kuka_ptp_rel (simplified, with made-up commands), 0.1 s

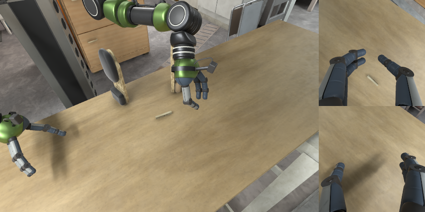R joints -19 39 43 48 -86 19, 676 128 930, 41 56 -72, 89 -41 18, 126, tips 0 -75 146, 12 74 147, -12 74 147. L joints 38 41 57 36 -74 87, 674 621 998, 23 30 -92, 72 -69 -5, 28, tips 0 23 146, 12 -22 147, -12 -22 147. Torso joints 720. Camera 1030 435 1416, -66 11 -75, 24 97 -7

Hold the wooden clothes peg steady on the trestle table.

R: PTP_REL {A1 0.13, A2 -0.17, A3 -0.17, A4 0.71, A5 0.59, A6 -0.58}
L: PTP_REL {A1 -0.45, A2 -0.85, A3 1.69, A4 -0.99, A5 0.10, A6 5.14}
L: GRIP(28.2)
